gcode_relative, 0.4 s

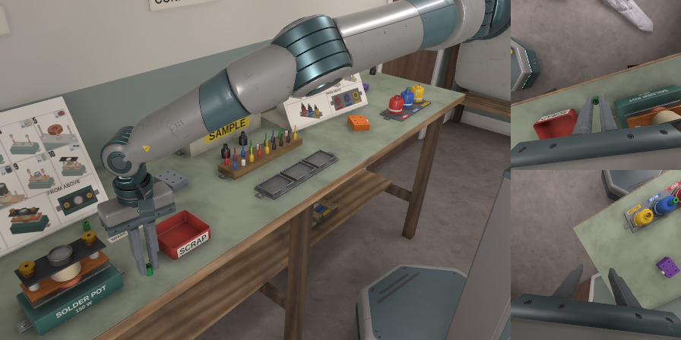R 591 -599 199, 0 0 -100, 48 88 0, 62. L 239 907 52, 0 0 -100, 0 100 0, 15. Base. Camera -389 1109 651, 68 -51 -52, -60 -80 0

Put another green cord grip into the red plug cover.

T2 G91 G1 X20.5 Y-87.8 Z27.8 A0.0 B0.0 C0.0 S9.8
